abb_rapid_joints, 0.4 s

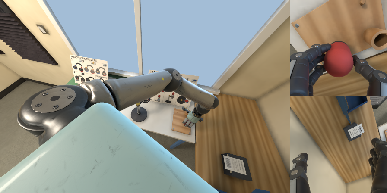R joints -3 130 -6 105 -69 35 21, 408 -537 473, 0 0 -100, 0 100 0, 126, tips 0 -75 145, 23 74 147, 0 74 147, -23 74 147. L joints 77 -11 -122 52 -59 7 -29, 542 -57 73, 0 0 -100, 99 -12 0, 50, tips 0 34 144, 23 -23 146, 0 -34 146, -23 -22 146. Torso joints 883. Base. Head 38 55. Camera 112 40 819, 45 36 -82, 62 -78 0
T_ROB_R: MoveAbsJ [-2.9,129.5,-5.8,105.1,-69.0,35.4,20.9], vmax, fine, tool0;
T_ROB_R: g_MoveTo 126.1;
T_ROB_R: Set_thumb [0.0,-75.3,145.1];
T_ROB_R: Set_index [23.0,73.6,146.7];
T_ROB_R: Set_middle [0.0,73.6,146.7];
T_ROB_R: Set_ring [-23.0,73.6,146.7];
T_ROB_L: MoveAbsJ [77.0,-10.6,-122.2,51.8,-58.5,7.2,-28.7], vmax, fine, tool0;
T_ROB_L: g_MoveTo 49.6;
T_ROB_L: Set_thumb [0.0,33.8,144.0];
T_ROB_L: Set_index [23.0,-23.4,146.3];
T_ROB_L: Set_middle [0.0,-33.5,146.1];
T_ROB_L: Set_ring [-23.0,-22.3,146.3];
Set_torso [883.4];
Set_base [0.0,0.0,0.0];
Set_head [38.3,54.9];

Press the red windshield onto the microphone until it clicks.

T_ROB_R: MoveAbsJ [-2.8,129.5,-6.0,105.1,-69.0,35.4,20.8], vmax, fine, tool0;
T_ROB_L: MoveAbsJ [86.5,7.7,-115.2,80.1,-63.9,1.1,-20.2], vmax, fine, tool0;
T_ROB_L: g_MoveTo 35.0;
T_ROB_L: Set_thumb [0.0,2.7,133.0];
T_ROB_L: Set_index [23.0,-4.6,140.3];
T_ROB_L: Set_middle [0.0,-15.7,142.1];
T_ROB_L: Set_ring [-23.0,-3.8,140.4];
Set_base [0.0,0.1,0.0];
Set_head [38.1,54.9];
